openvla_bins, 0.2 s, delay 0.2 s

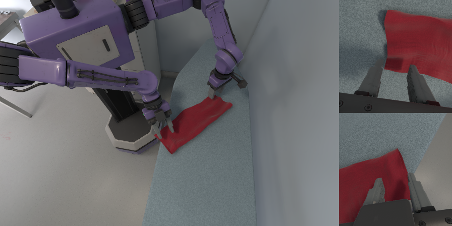R -17 76 622, 30 83 46, -88 43 -19, 44. L 213 -94 717, 4 49 87, -81 53 -26, 44. Camera 1512, -4 -48 -87

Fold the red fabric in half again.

107 139 105 131 122 123 135 101 133 109 130 143 126 120
